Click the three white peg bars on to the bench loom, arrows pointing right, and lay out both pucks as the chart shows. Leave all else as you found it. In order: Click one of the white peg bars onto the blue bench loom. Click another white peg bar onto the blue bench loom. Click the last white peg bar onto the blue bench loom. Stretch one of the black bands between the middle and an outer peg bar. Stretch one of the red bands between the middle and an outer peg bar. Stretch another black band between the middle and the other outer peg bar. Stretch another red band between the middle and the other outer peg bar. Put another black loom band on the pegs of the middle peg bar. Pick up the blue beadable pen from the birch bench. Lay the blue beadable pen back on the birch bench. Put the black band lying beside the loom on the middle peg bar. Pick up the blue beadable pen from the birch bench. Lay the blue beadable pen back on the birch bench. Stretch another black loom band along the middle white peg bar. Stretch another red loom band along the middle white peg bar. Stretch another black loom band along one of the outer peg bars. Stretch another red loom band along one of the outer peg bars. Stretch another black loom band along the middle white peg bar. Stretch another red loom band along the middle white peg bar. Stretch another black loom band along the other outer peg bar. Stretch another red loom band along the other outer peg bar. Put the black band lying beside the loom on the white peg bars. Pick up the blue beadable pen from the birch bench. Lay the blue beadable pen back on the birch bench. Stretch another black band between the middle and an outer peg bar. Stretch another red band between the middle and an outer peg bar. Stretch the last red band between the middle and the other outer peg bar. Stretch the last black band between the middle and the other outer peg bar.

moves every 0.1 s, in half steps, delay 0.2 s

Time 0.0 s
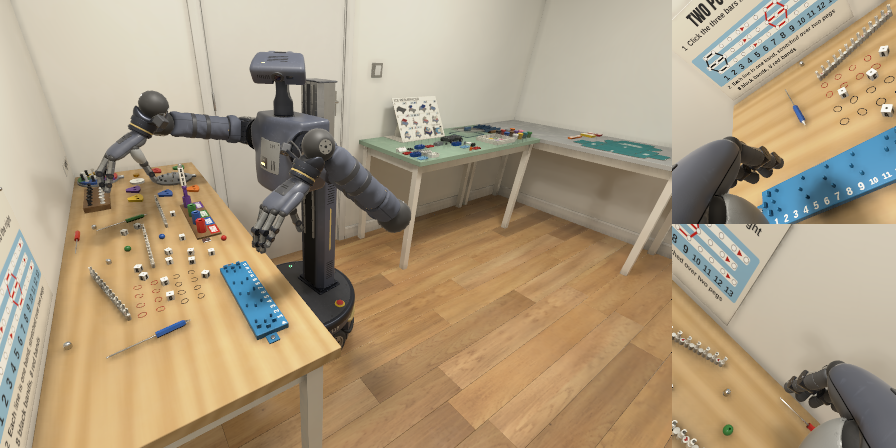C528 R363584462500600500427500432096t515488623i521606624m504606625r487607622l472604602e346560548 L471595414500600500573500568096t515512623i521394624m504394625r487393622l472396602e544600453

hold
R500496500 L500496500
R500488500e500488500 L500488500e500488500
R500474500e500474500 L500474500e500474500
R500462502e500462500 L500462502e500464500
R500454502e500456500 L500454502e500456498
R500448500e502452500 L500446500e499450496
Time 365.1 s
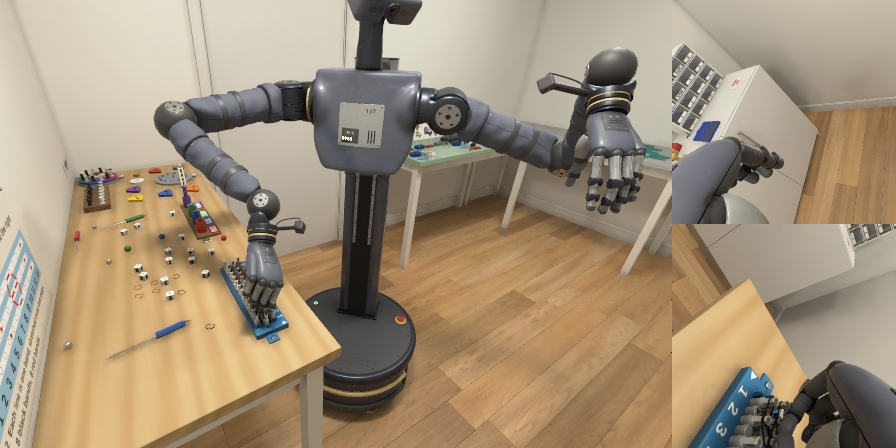C528 R463623384464590476555500416000t517541607i519551608m507544567r490542560l478541554e406541453 L614553387500600500525500597096t515512623i521394624m504394625r487393622l472396602e653558459

R492504491508500486500r500501497l500500498
R492504489512500479500m500501498l500501498
R497504492516500475500
R499502494514500479500
R499502496511500484500
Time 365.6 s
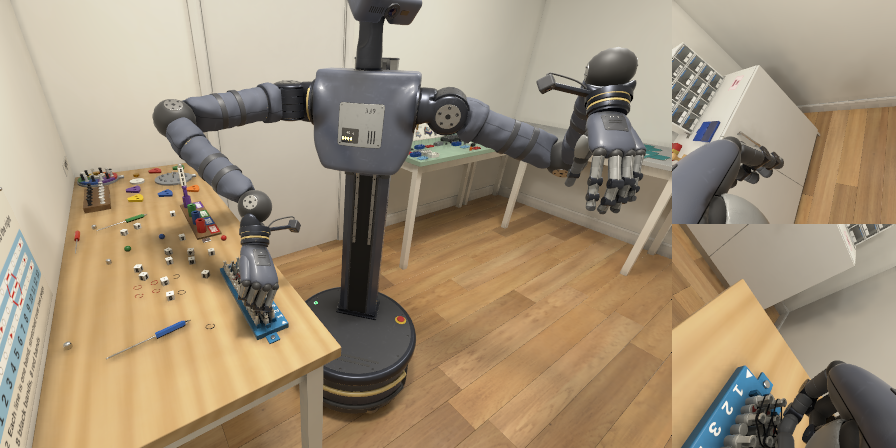C528 R462624382474595483554500416000t517541606i519551608m507545565r490543557l478541552e405538454 L614553387500600500525500597096t515512623i521394624m504394625r487393622l472396602e653558459

Ri501495497
R498500498
Rm500500499r500500499
hold
hold
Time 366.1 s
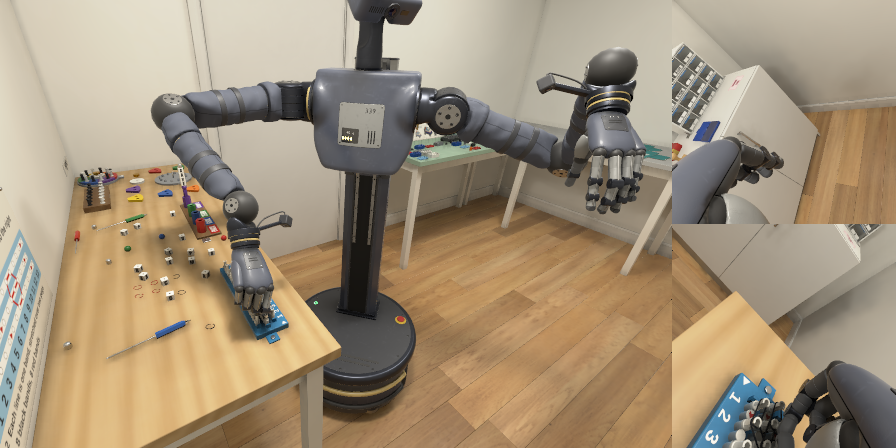C528 R462624382483598489554500416000t517541606i519551608m507545564r490543557l478542552e405537454 L614553387500600500525500597096t515512623i521394624m504394625r487393622l472396602e653558459

Rt501503498i501498498m500500502r500499502l501499501
Rt501498499i500503499m500499503r500499504l500499503
Rt500495500i499506500m500499509r500499506l501497505
Ri499506500m500498508r500499504l501498506
Rm499500507
Rt500497501m499500502r500500502
Rm500500501r500500502l500500501
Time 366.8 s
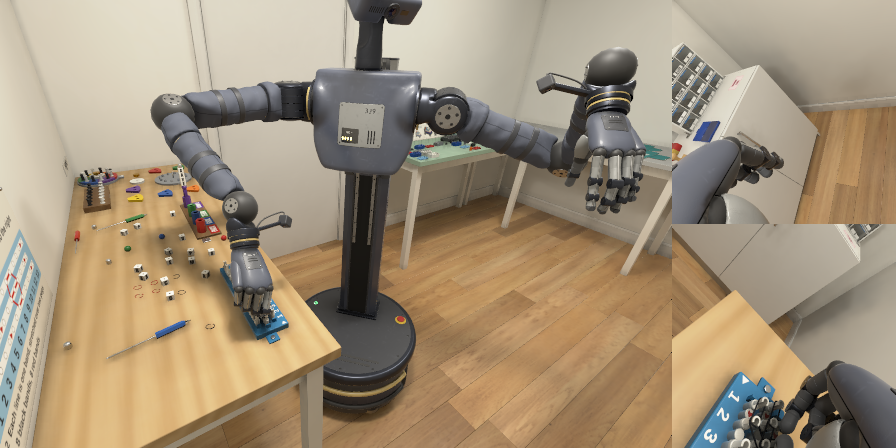C528 R462624382483598489554500416000t517538606i519557607m507543572r490541562l479539558e405537454 L614553387500600500525500597096t515512623i521394624m504394625r487393622l472396602e653558459

Rm500500501r500500502l500500501
R502498500r500500502
R502494500
R500488502r500499501
R495482505500502498500t500501500
R471482518499508496500e478486526
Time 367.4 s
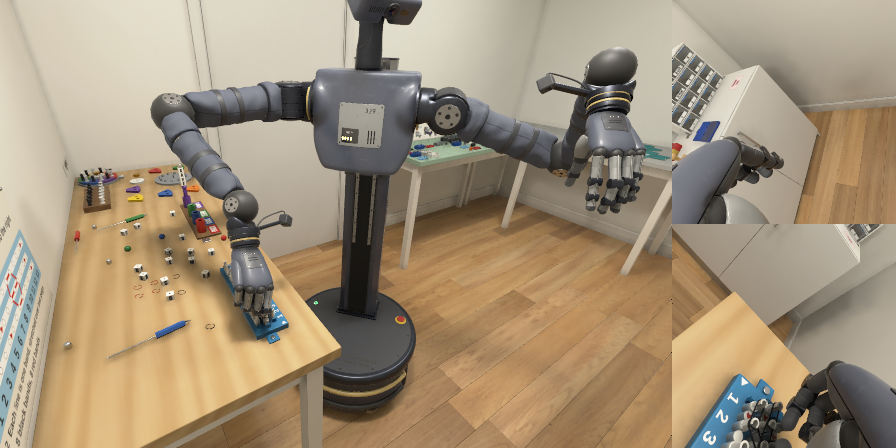C528 R462622382483598489555500416000t517535607i519558607m506543574r490541566l479539559e405536454 L614553387500600500525500597096t515512623i521394624m504394625r487393622l472396602e653558459

R444486529499516496500
R420490541499520494500
R407496548501522492500
R403500550501524492500
R407504548499524492500e464498582
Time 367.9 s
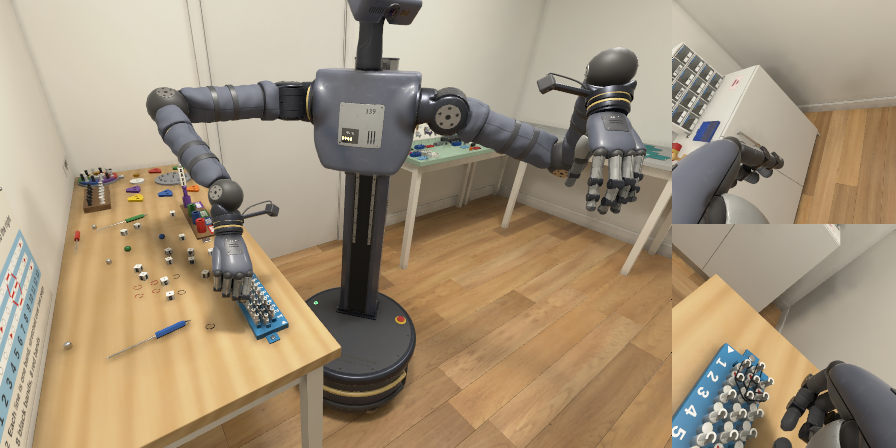C528 R447619390486599491542497409000t518536607i519558607m506543574r490540566l479539559e395534469 L614553387500600500525500597096t515512623i521394624m504394625r487393622l472396602e653558459

R415508544499522492500e472500578
R418514541501520494500
R420518541501520494500
R420518541499520494500
R420516541499520494500
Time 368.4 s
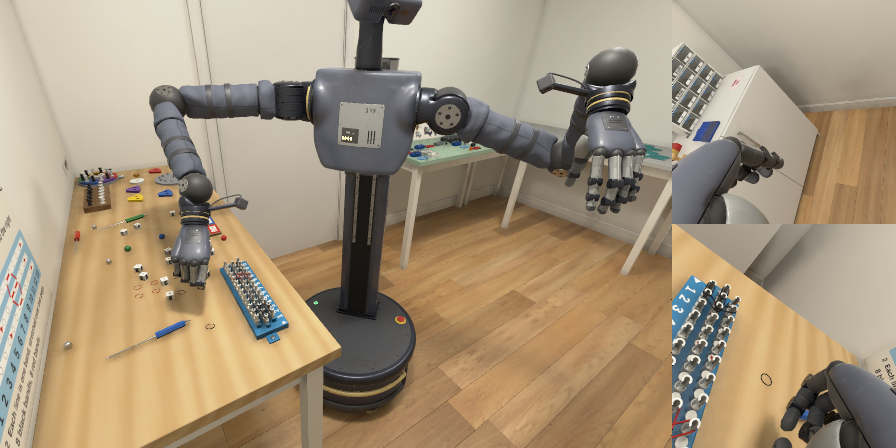C528 R424622402491599493523495403000t518536607i519558607m506543574r490540566l479539559e387536490 L614553387500600500525500597096t515512623i521394624m504394625r487393622l472396602e653558459

R422518541501522494500
R422518541501522494500
R422518541499520494500
R424518540499520494500
R428516540499518494500
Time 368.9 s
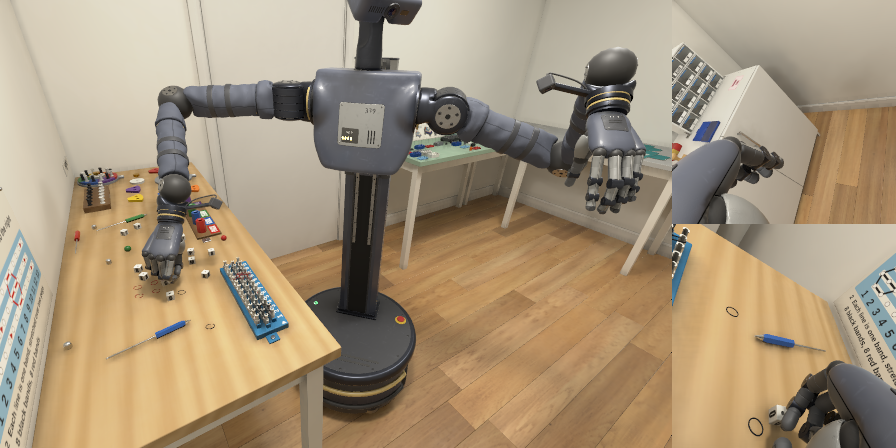C528 R403626413496600493504493400000t518536607i519558607m506543574r490540566l479539559e385537505 L614553387500600500525500597096t515512623i521394624m504394625r487393622l472396602e653558459

R443512531499514494500
R459508520499510496500
R479504510
R494502503500502500500
hold
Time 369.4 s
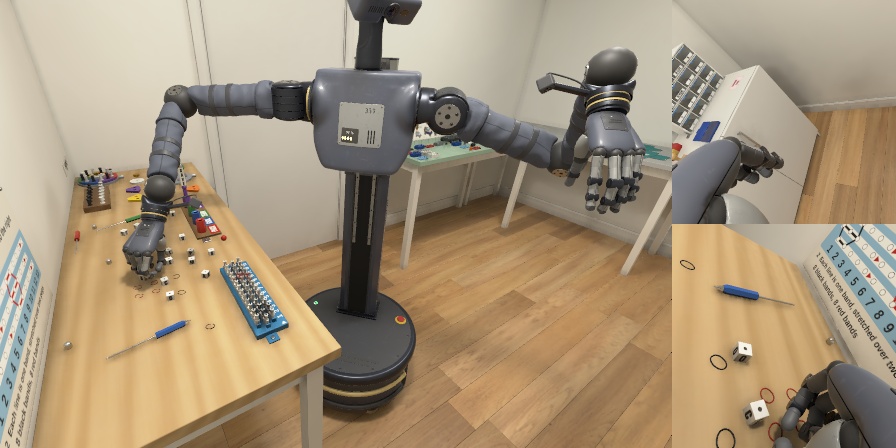C528 R390629419500600493492493401000t518536607i519558607m506543574r490540566l479539559e385537512 L613553387500600500525500597096t515512623i521394624m504394625r487393622l472396602e653558459

hold
R500504500
R500510498
R502516498502500500500
R502518498
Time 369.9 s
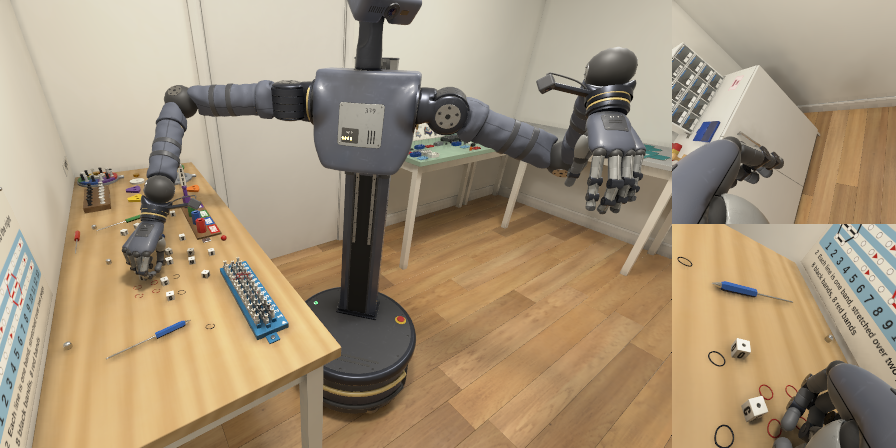C528 R390630419499600493491493401000t518536607i519558607m506543574r490540566l479539559e385538511 L614553387500600500525500597096t515512623i521394624m504394625r487393622l472396602e653558459

R500516498
R500512498500502500500
R500508498
R500506500
hold
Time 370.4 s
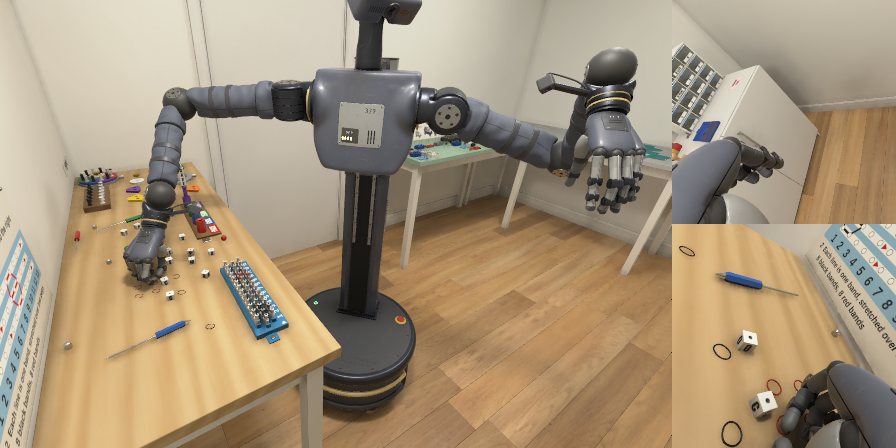C528 R390634419499600493491493401000t518536606i519558607m506543574r490540566l479539559e385539509 L614553387500600500525500597096t515512623i521394624m504394625r487393622l472396602e653558459

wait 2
R498500500t500502500i500496500
Rt500503500
Ri500495500
Rt500503500i501495500
Rt500503501
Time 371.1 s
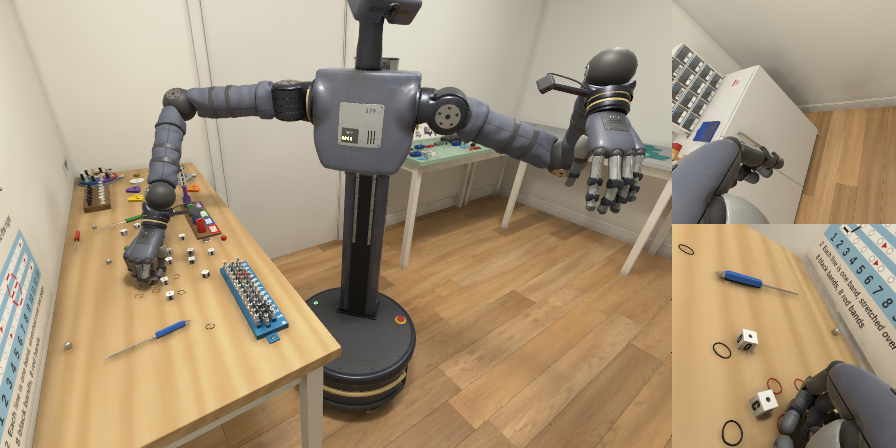C528 R390634419499600493491493401000t518539606i519555608m506543574r490540566l479539559e385539509 L614553387500600500525500597096t515512623i521394624m504394625r487393622l472396602e653558459

Rt500503500i501495499
Rt500504500i500495499
Rt500505499
hold
Rt501506499i501496498
R500498500t500502498i500498498
R500494500t501504497i501496497m500500498r500501498l500501499
R504486499m500500497r500500497l500500498
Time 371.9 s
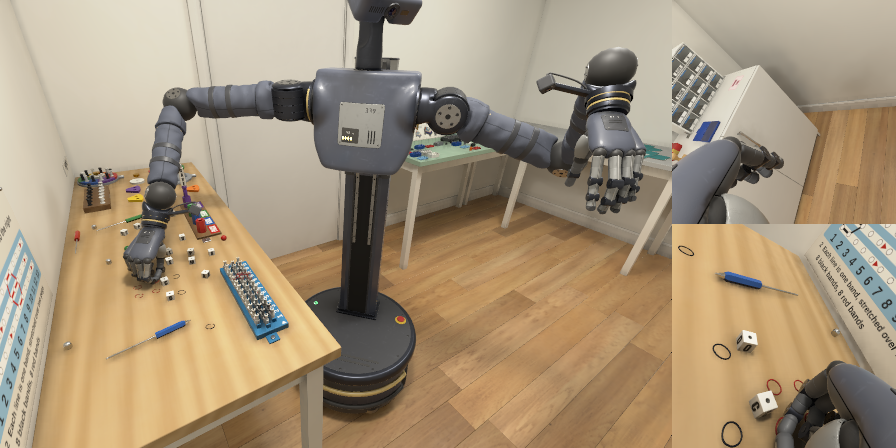C528 R390634419499600493491493401000t517542608i519552609m506543574r490540566l479539559e385539509 L614553387500600500525500597096t515512623i521394624m504394625r487393622l472396602e653558459

R510474498m500500497r500500497l501500497
R518464497m500500497r500500497l501500497
R526458495m500500497
R539460493m500500497r500501498
R551464489l500501499
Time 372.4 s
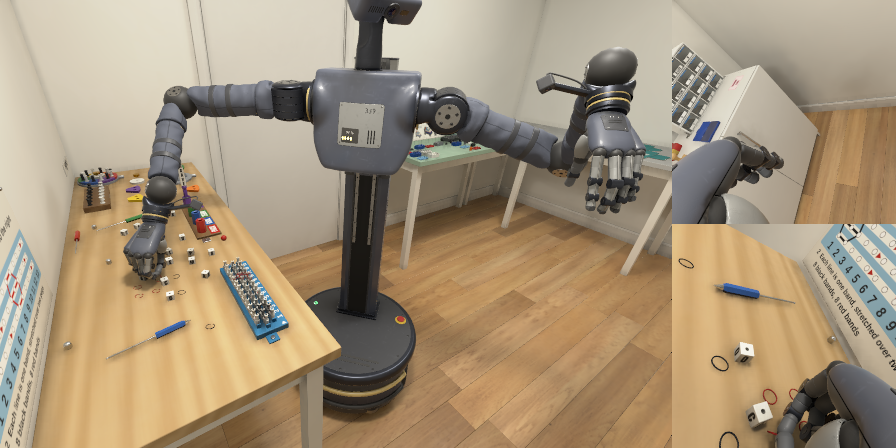C528 R392628418499600493491493401000t517542607i519552608m506543570r490540562l479539556e385537512 L614553387500600500525500597096t515512623i521394624m504394625r487393622l472396602e653558459

R561470487
R565476486
R555482488
R539486491
R521492494
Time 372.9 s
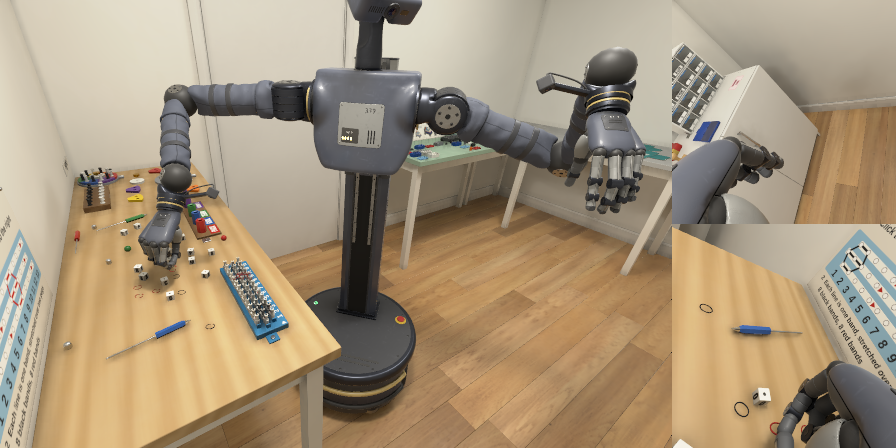C528 R407620415499600493491493401000t517542607i519552608m506543568r491541561l479540555e385537510 L614553387500600500525500597096t515512623i521394624m504394625r487393622l472396602e653558459

hold
hold
hold
R515516491
R529534478e501510451
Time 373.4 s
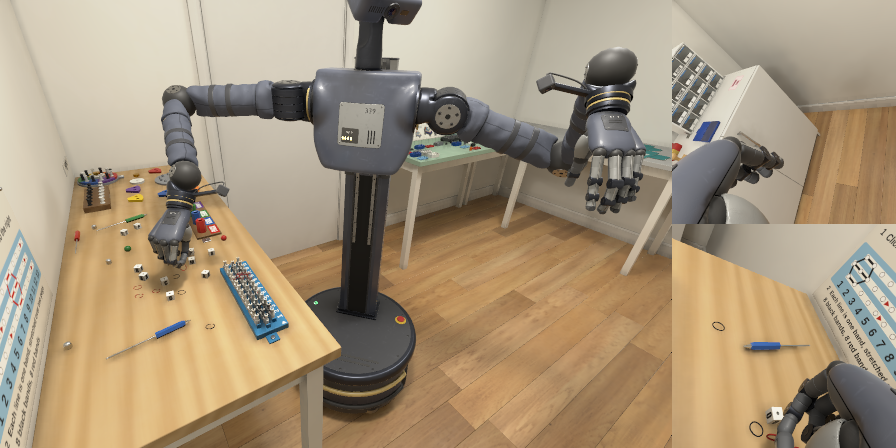C528 R411618414499600493491493401000t517542607i519552608m506543568r491541561l479540555e385537509 L614553387500600500525500597096t515512623i521394624m504394625r487393622l472396602e653558459

R543550468e504518432
R546556465e507526430
R537548481e507526452
R518532499e504516479
R506520509t500502498i500498498m500500501r499500501l500500501
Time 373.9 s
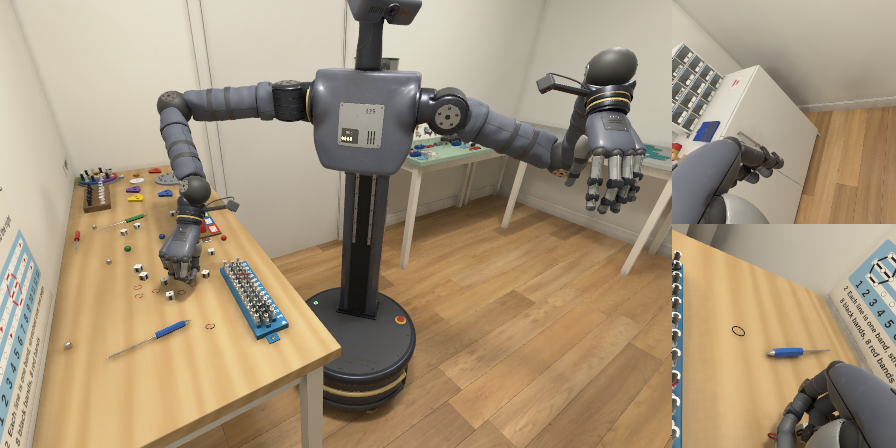C528 R420629408499600494491494401000t517542607i519552608m506543568r491541561l479540555e387542495 L614553387500600500525500597096t515512623i521394624m504394625r487393622l472396602e653558459

R502516510t500498499i499503499m500500502r500500502l500499502
R501510508t500495499i499506499m500501504r500500504l500498503
Rt500495500i499506500m500501504l500499503
Rm500500502
R500494500m500500502r500500502
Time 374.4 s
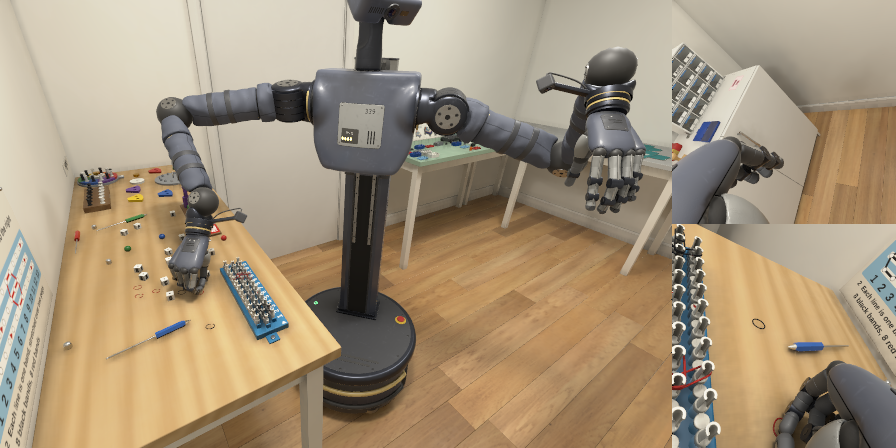C528 R421634410499600494491494401000t517539606i519556607m506544571r490541564l479539557e387544495 L614553387500600500525500597096t515512623i521394624m504394625r487393622l472396602e653558459

R500486502l500500501
R501480504r500499501
R499482504
R498486502
R500492502
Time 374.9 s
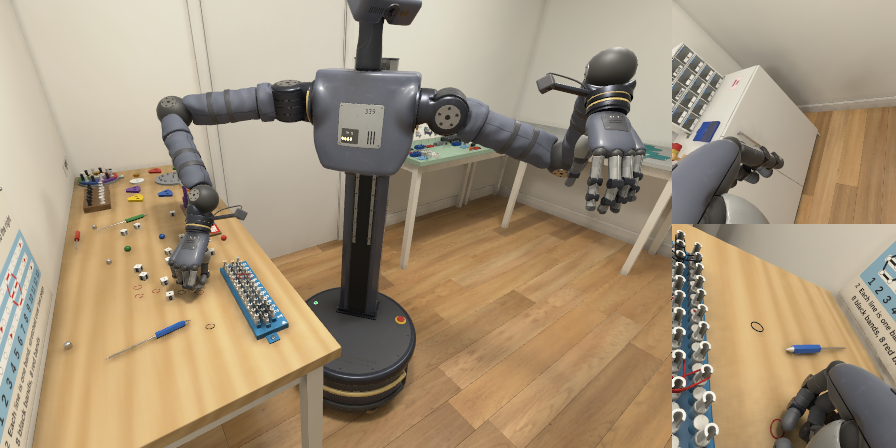C528 R421631410499600493491493401000t517536606i518558608m506544574r490540566l478539559e386542496 L614553387500600500525500597096t515512623i521394624m504394625r487393622l472396602e653558459

hold
hold
hold
R500500500500506500500
R500500500500512500500
R504500501500520500500
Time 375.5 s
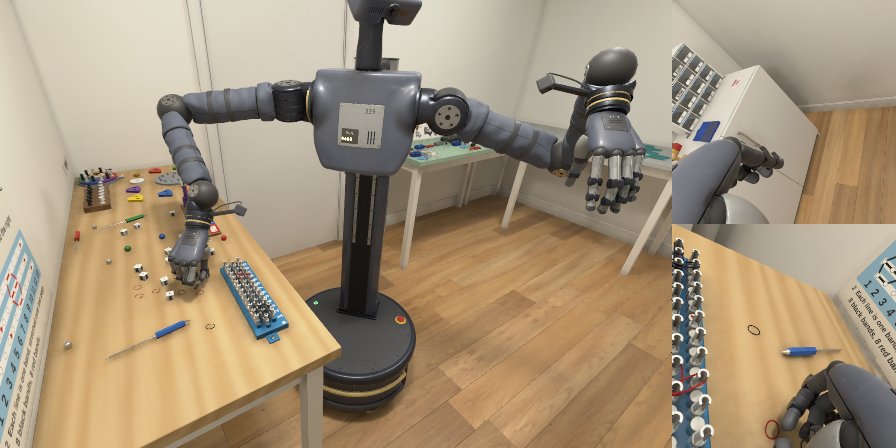C528 R421629411499600493490493401000t517536606i518558608m506544574r490540566l478539559e386542497 L614553387500600500525500597096t515512623i521394624m504394625r487393622l472396602e653558459

R504498501500524500500
R505500503500522500500
R502500502500516500500
R500500502500508500500
hold
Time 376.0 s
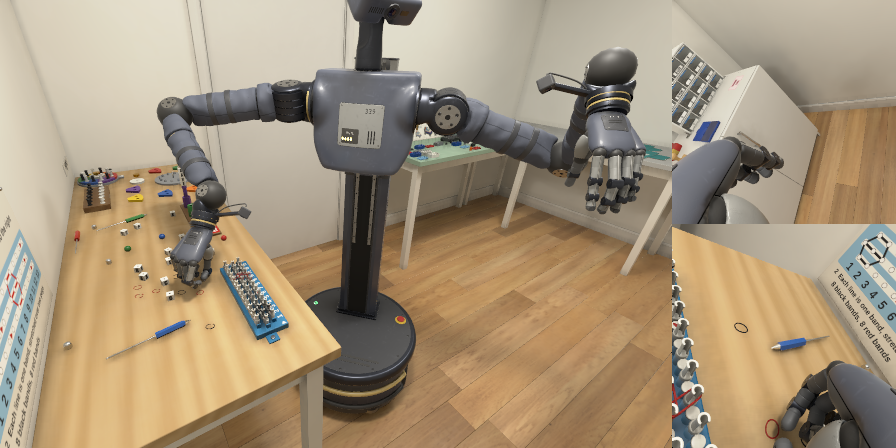C528 R422629411498600494473493404000t517536606i518558608m506544574r490540566l478539559e387544495 L614553387500600500525500597096t515512623i521394624m504394625r487393622l472396602e653558459

hold
hold
R500506498
R500510498
R502516498
R502518498
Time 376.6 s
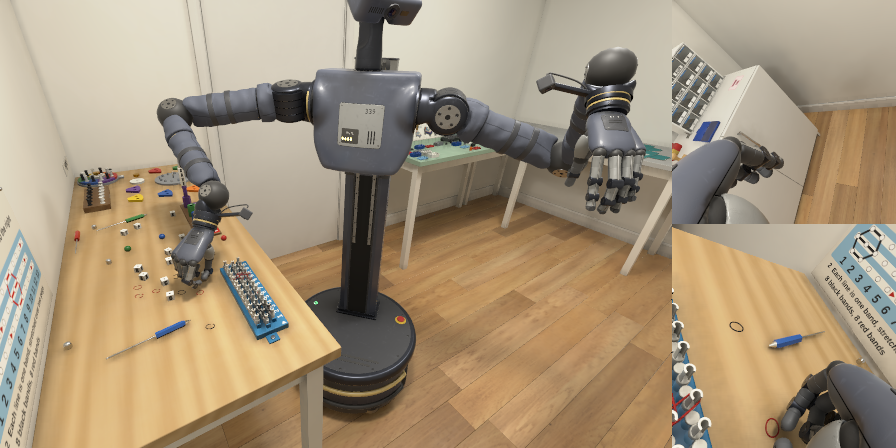C528 R422630411498600494471493405000t517536606i518558608m506544574r490540566l478539559e387545494 L614553387500600500525500597096t515512623i521394624m504394625r487393622l472396602e653558459

R502518498
R500514500
R500510500
R500506500
R500504500
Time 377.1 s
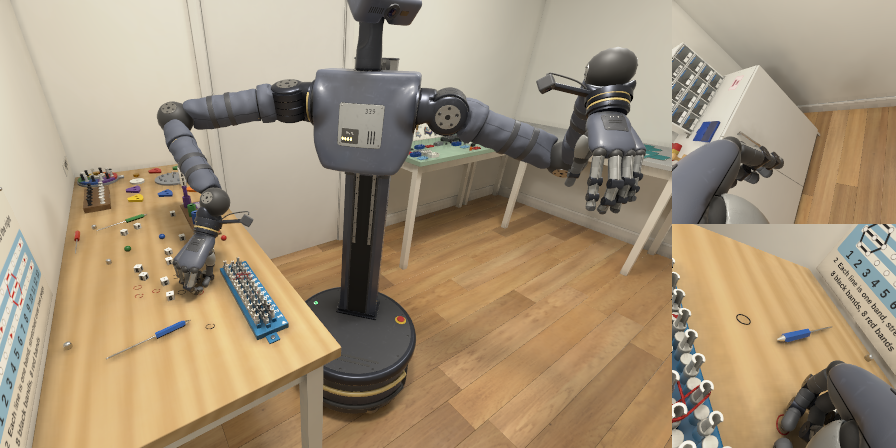C528 R422634411498600494471494405000t517536606i518558608m506544574r490540566l478539559e388547493 L614553387500600500525500597096t515512623i521394624m504394625r487393622l472396602e653558459

hold
Rt501500501
Rt501499500
Rt501502499i501497499m500499499r500500499l501500499
Rt501503499m500500497r500500497l501501497
R500500500i500497498
Ri500498499m500500497r500500497l501500497
Rm500500497r500500497l500500498
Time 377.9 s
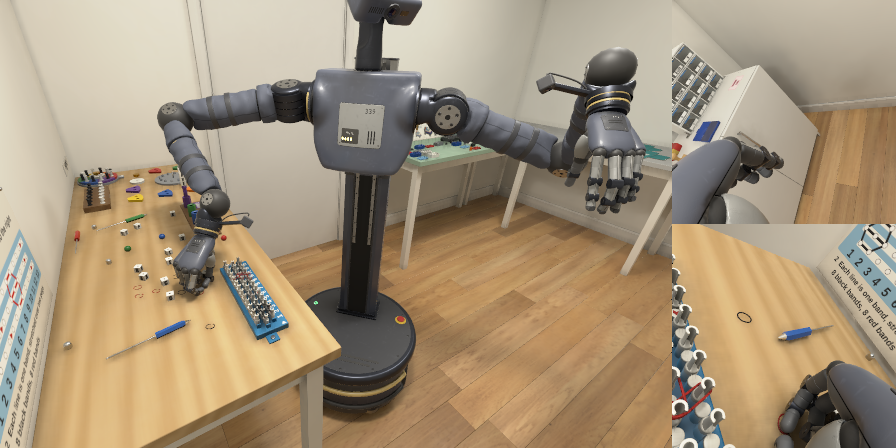C528 R422635411498600494471494405000t518539605i519556607m506544571r490540564l479540557e388547493 L614553387500600500525500597096t515512623i521394624m504394625r487393622l472396602e653558459

R500500500t500501500i500498500m500500497r500500497l500500498
Rt500501502i500499502m500500505r500500504l500500504
Rt499503502i500497502
Ri500497501
Rt500504500i501496499
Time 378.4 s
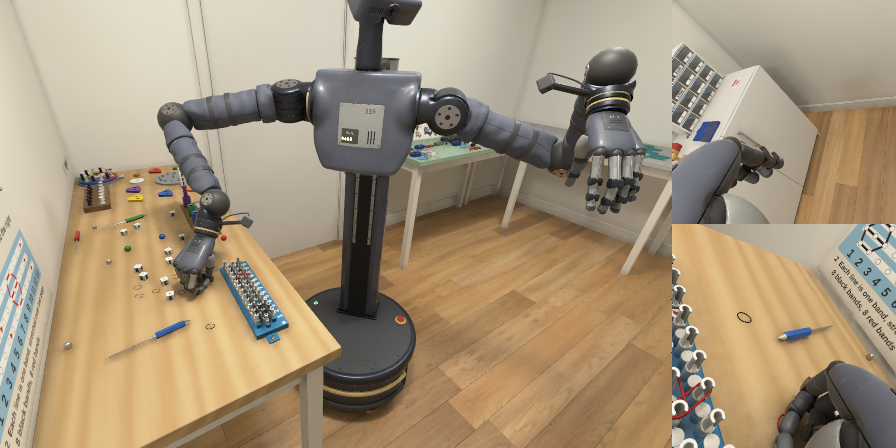C528 R422634411498600494471493405000t518540606i519553608m507543573r491540565l479539558e388547493 L614553387500600500525500597096t515512623i521394624m504394625r487393622l472396602e653558459

R500500500t500505500i501495499
Rt500505499
Rt500506499
Rt500503497i500496497m500500499
Rt501506496i501494496m500500497r500500497l500500498
hold
R498502500m500500497r500500497l501500497
R500504500m500500497r500500497
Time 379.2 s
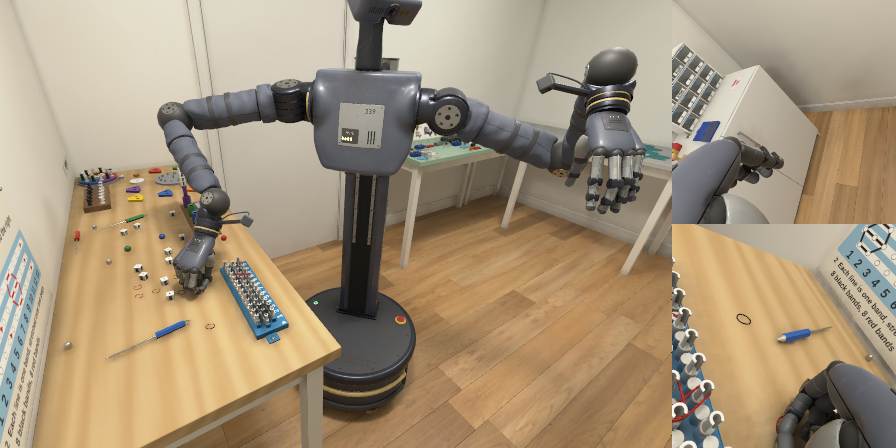C528 R422634410498600494471493405000t517542607i519552608m507544572r491540564l479539558e387547493 L614553387500600500525500597096t515512623i521394624m504394625r487393622l472396602e653558459

R500506502m500500497l500500498
Rm500500497r500500497l500500498
R500504500500500500500m500500497l500500498
Rm500500497r499501498l500501498
Rm500500497l500501498
Rt501505497
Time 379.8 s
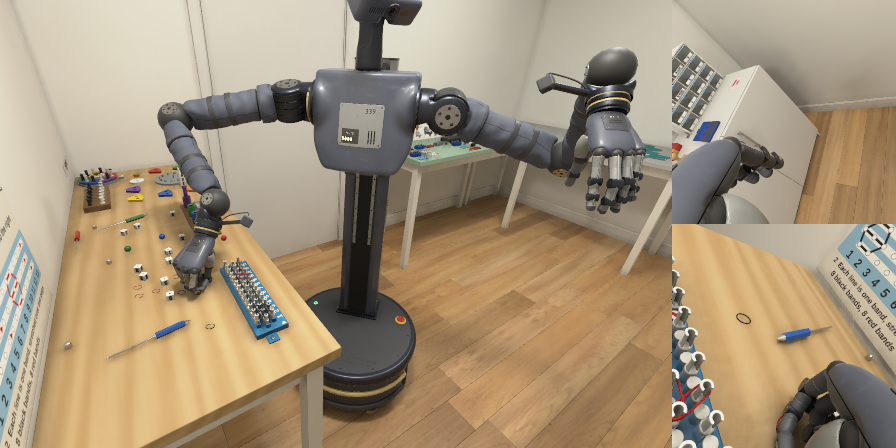C528 R422634410498600493471493405000t517542607i519552608m507544567r491540560l479539554e388547493 L614553387500600500525500597096t515512623i521394624m504394625r487393622l472396602e653558459

R500502502i500495497r500501499l500501499
R500496502t501505498i500495498m500500501r500502499
R500488500r500501500l500500501
R500478500
R502466500m500500501r500500501
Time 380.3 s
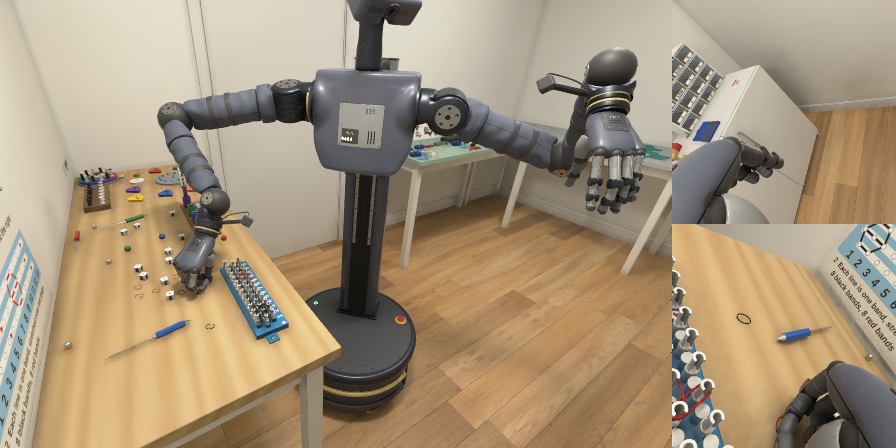C528 R422633411498600494471493405000t517542607i519552609m507544565r490542558l478541553e387546493 L613553387500600500525500597096t515512623i521394624m504394625r487393622l472396602e653558459

R504458499t501505497m500500501
R508452499i501496497m500500501r500500501
R510452498t501503498i501497498m500500503r500499502l501499502
R510460498i501498498m500500503r500499503
R508472499i501497498
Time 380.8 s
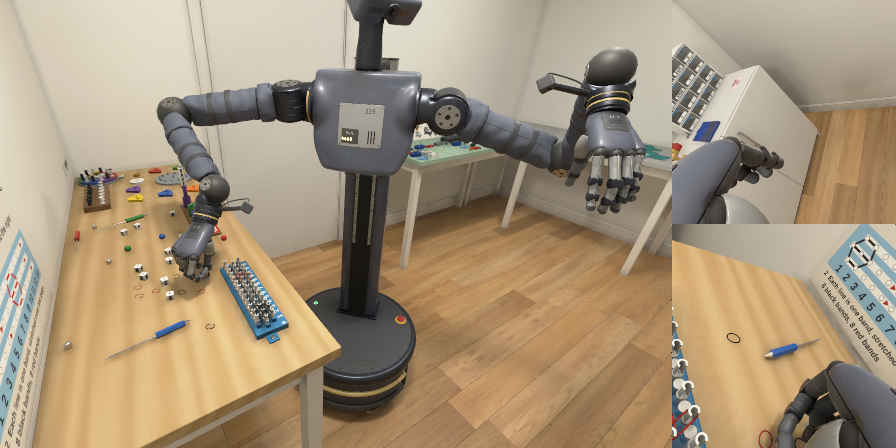C528 R424622410498600493471493405000t517542607i519552609m507544567r490541560l478540554e386543496 L614553387500600500525500597096t515512623i521394624m504394625r487393622l472396602e653558459

Rr500500501
R502496500r500500499
Ri500497498
Rt500502498m500500499
R498504500i500498498l500500499
R496516499
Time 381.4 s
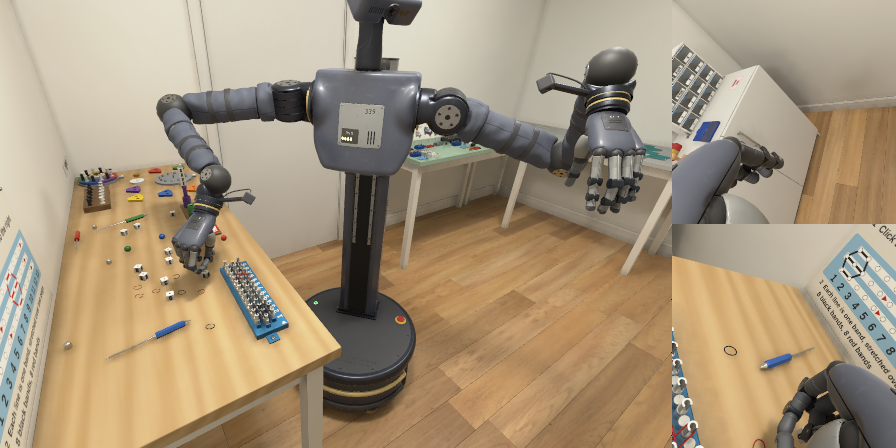C528 R425619410498600493471493405000t517542607i519553608m507544569r490541561l479540556e386542496 L614553387500600500525500597096t515512623i521394624m504394625r487393622l472396602e653558459

R492532499t501502498
R490550500t500499499i500501500m500500502r500500502l500500502e502512489
R488556500t500494500i500505501m499501503r500501503l501499503e503512485
R490544500t500493500i499507500m499501504r500500504
R494526501t500495500m500500502r500500502l500499502
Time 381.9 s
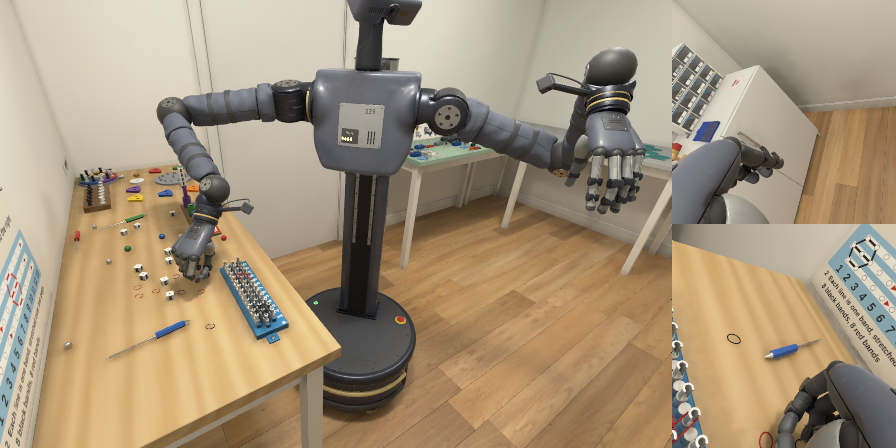C528 R423628410498600493471493405000t517540606i519554608m507544570r490541562l479539557e387544494 L614553387500600500525500597096t515512623i521394624m504394625r487393622l472396602e653558459

R498508500498496500500i499503500m500500502r500500502l500500502
R498498502498488500500r500500502
R496494503500478500500t500501500m500500502
R496492503500474500500r500499501
R498492502500478500500m500499501
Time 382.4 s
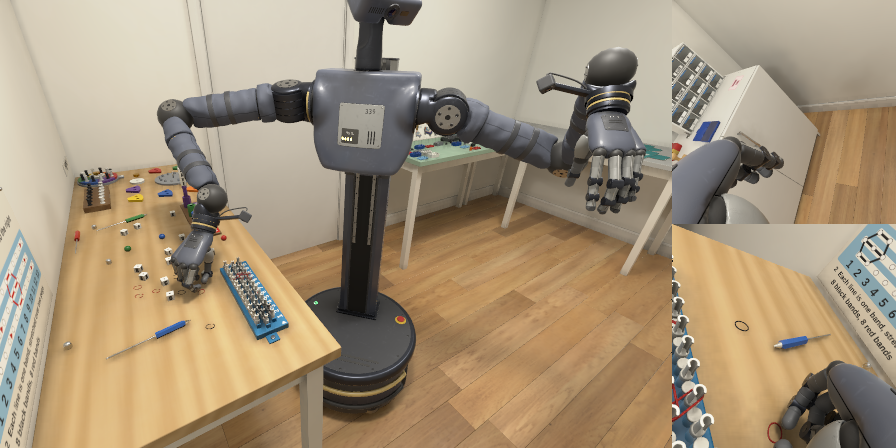C528 R422631410499600493479493402002t517535606i518560608m506544573r490541566l479539559e387544495 L614553387500600500525500597096t515512623i521394624m504394625r487393622l472396602e653558459

R498494502500484500500
hold
hold
hold
R500506502
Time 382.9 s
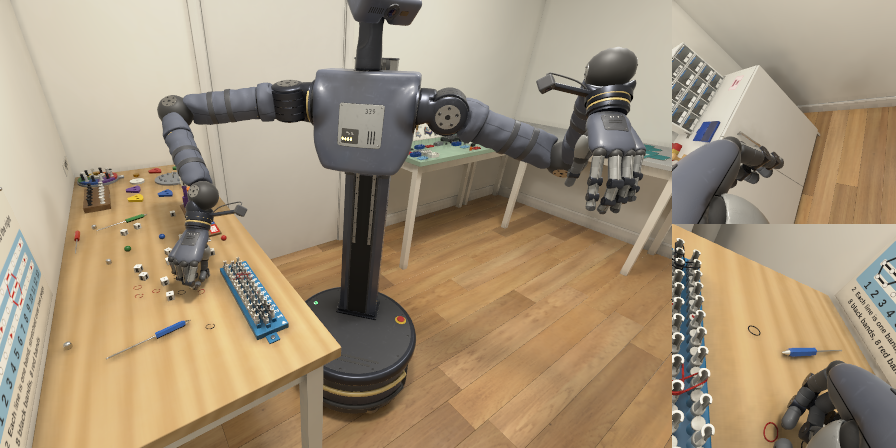C528 R421630411499600493491493401001t517536606i518560608m506543574r490540566l479539559e386543498 L614553387500600500525500597096t515512623i521394624m504394625r487393622l472396602e653558459

R503512504
R502516502
R502516502502500500500
R502516502
R502512500
R500510500
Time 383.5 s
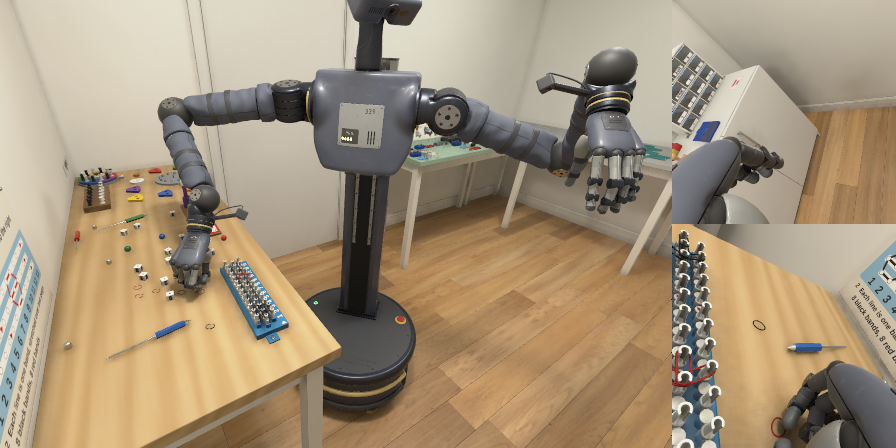C528 R422633411500600494491494401001t517536606i518560608m506543574r490540566l479539559e387544496 L614553387500600500525500597096t515512623i521394624m504394625r487393622l472396602e653558459

R500506500
Rt500499500i500501500
Rt501501500i501499499m500500498r500500498l500501499
Rm500500497r500500497l500500498
Ri500498499m500500497l501500497
Rt501501500i500498500m500500497r500500497l501500497
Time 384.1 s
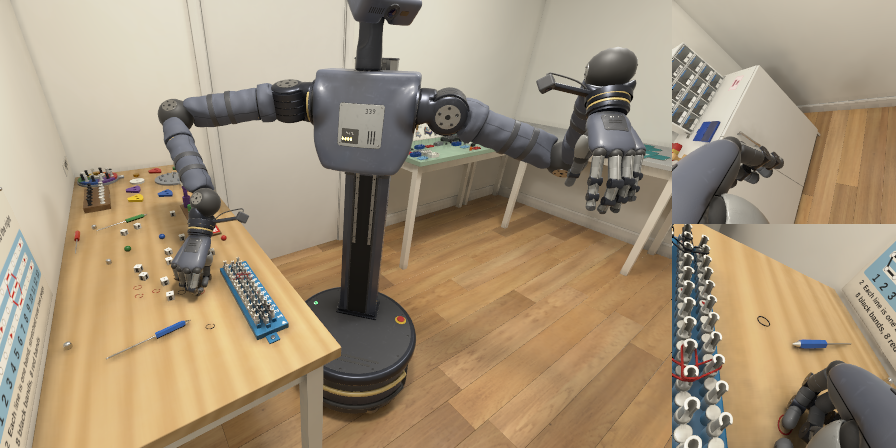C528 R422634411500600493491493401000t517536605i519559607m506544572r490540565l479539558e387545496 L614553387500600500525500597096t515512623i521394624m504394625r487393622l472396602e653558459

Ri500498499m500500497r500500497
Rt500501500i500498500m500500497r500500497l500500498
Rt500501500i500498500m500500497r500501497l500501498
Rt500501500i500498500m500500497
Rt500502500l500501498
Ri500498500m500501498r499501498
Rt500502500l500501499
Ri500498500l500501499
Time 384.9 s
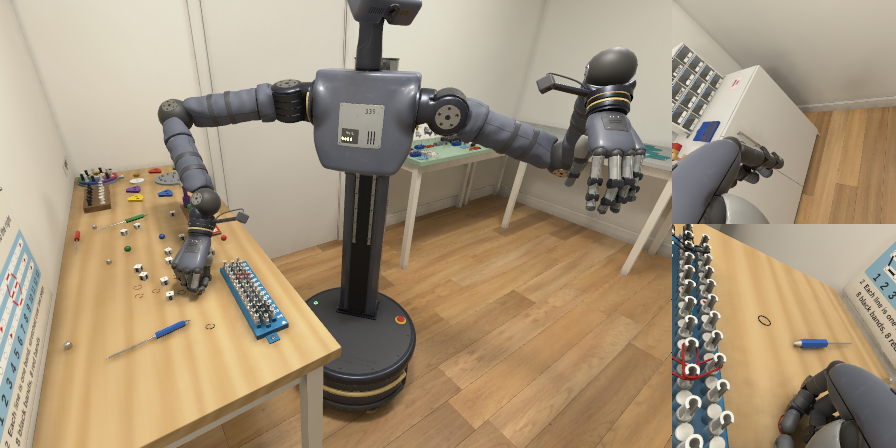C528 R422635411500600494491494401000t518539605i519555606m506544565r490541558l479541553e387545496 L614553387500600500525500597096t515512623i521394624m504394625r487393622l472396602e653558459

Rt500502500r500501499
hold
Ri500498500
Rt500499500i500499500m500500502r500500502l501500501
Rt500497501i500502501m500499505l500500503
Rt500496501i500504501r500500505l500499504
Ri499504501m500500507r500499503l500498506
Rt500496502i499504501m500500505r500499503l501498504
Ri499503501r500500502l501499503
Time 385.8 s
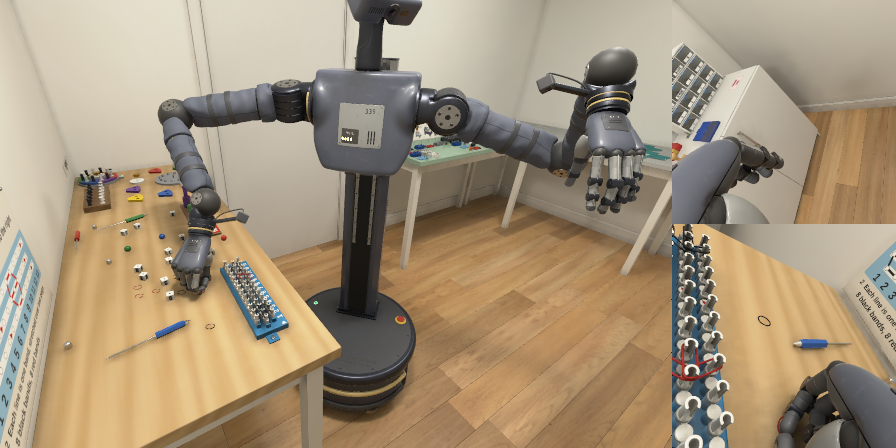C528 R422635411500600494491494401000t518539605i519556607m506543569r490542561l478541555e387545496 L614553387500600500525500597096t515512623i521394624m504394625r487393622l472396602e653558459

Rt499496502m500500502r500500502
Rr500500502l500500501
hold
Rt500502502i500497501r500499502
Rt500503501i500496500
Rt500504500i500495500
R498504500t500503500i501495500
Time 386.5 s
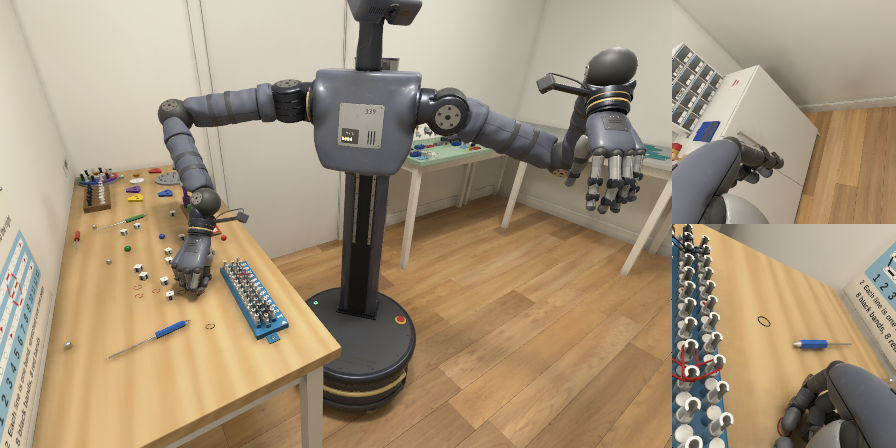C528 R422634411500600493491493401000t517537606i518557608m507543574r490540566l479539560e387545496 L614553387500600500525500597096t515512623i521394624m504394625r487393622l472396602e653558459

Rt500503500
Ri500497500
Rt500500499i500498499m500500499
Rt501503498i501496498m500500497r500500497l500500498
Rl501500497
Rm500500497r500500497
Rm500500497r500500497l501501497
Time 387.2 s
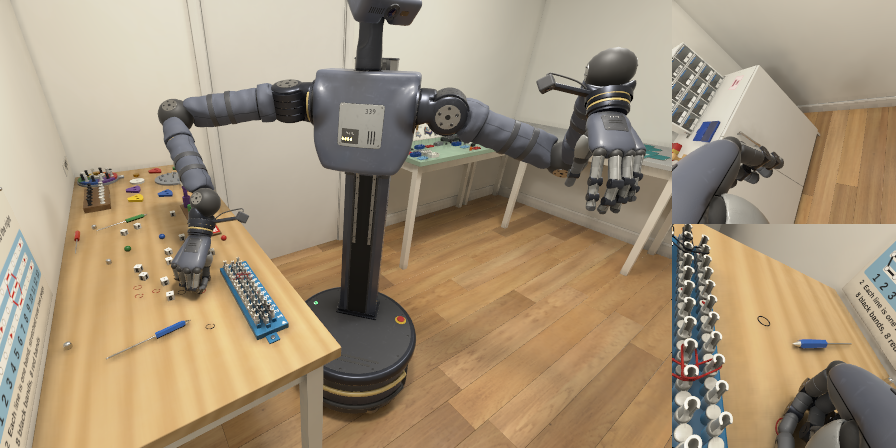C528 R422634411500600494491494401000t518541606i520552607m507544572r490540564l479539558e387545496 L614553387500600500525500597096t515512623i521394624m504394625r487393622l472396602e653558459

Rm500500497r500500497
Rm500500497r500500497l500500498
Rm500500497r500501497l500500498
R500498500m500500497
R500494500t500502499m500501498l500501499
